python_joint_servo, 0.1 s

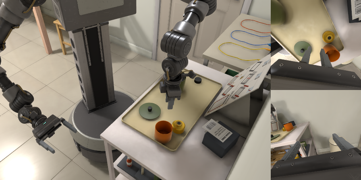R joints -12 48 -38 92 25 22 -139, 449 -350 724, 90 43 -8, 43 -90 0, 110. L joints 89 7 -110 77 -70 5 47, 560 88 816, -1 0 -100, 92 -39 -1, 30. Torso joints 709. Base. Camera 1094 -374 1545, -63 36 -69, 49 87 0
right.servo_j([-0.217, 0.842, -0.657, 1.602, 0.430, 0.377, -2.427])
right.gripper.move(0.110)
left.servo_j([1.560, 0.126, -1.927, 1.337, -1.224, 0.080, 0.823])
left.gripper.move(0.030)
torso.move(0.709)
base.move(0.000, 0.000, 0.000)

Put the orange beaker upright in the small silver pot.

right.servo_j([-0.217, 0.842, -0.657, 1.600, 0.430, 0.379, -2.426])
left.servo_j([1.541, -0.046, -1.954, 0.998, -1.233, 0.176, 0.782])
